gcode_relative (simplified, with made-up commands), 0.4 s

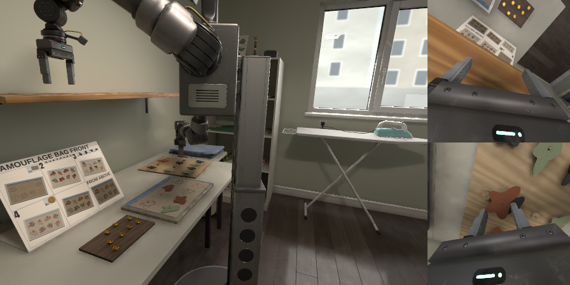R 264 -649 64, 0 -1 -100, -35 94 -1, 51. L 550 99 540, 0 0 -100, 0 100 0, 110. Base. Camera 14 881 524, 1 -97 -23, -100 -2 2

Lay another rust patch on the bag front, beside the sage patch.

T1 G91 G1 X-0.7 Y94.9 Z0.2 A0.4 B0.2 C-8.6 S41.3
